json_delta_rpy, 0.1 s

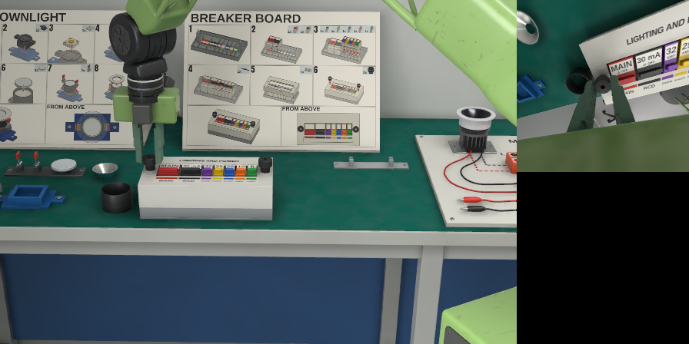R 947 284 79, -1 1 -100, -54 -84 0, 24. Base. Camera -427 755 744, 81 -41 -43, -45 -89 0

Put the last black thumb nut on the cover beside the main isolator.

{"arm": {"position": {"x": 0.0, "y": 0.1, "z": 0.5}, "rotation": {"roll": 0.0, "pitch": 0.0, "yaw": -9.0}, "grip": 0.13}}
